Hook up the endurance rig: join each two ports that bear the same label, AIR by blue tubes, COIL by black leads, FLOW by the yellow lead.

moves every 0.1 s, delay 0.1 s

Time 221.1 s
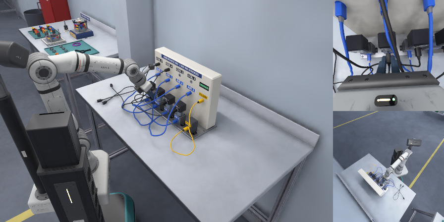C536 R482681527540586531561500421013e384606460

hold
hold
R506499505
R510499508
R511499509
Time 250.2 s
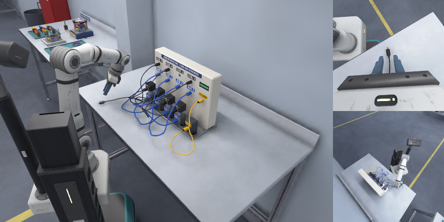C536 R412690550451586488477500597029e400607479

hold
R499500500500500500500
R500500500
hold
R499501500
R495510500501499500500
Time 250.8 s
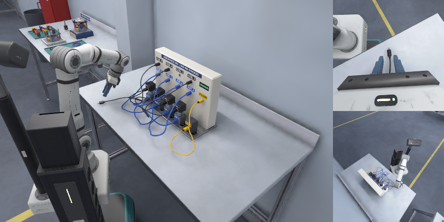C536 R411691549451586487475501597029e400607479

R491519499501498500500
R490523498500498499500
R491521499500498499500
R493517499
R496514499
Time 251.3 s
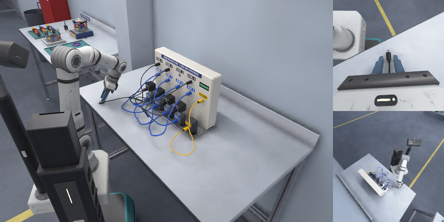C536 R407701549452587486472500596029e400607481

R498511499
R498510499
R498507500
hold
R500501500500500500471
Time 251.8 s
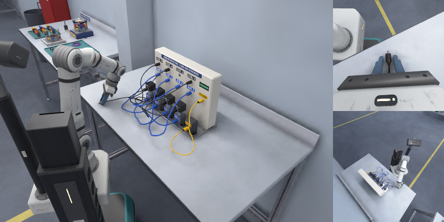C536 R406705548452587486472500596029e400608483

hold
hold
hold
hold
hold
hold
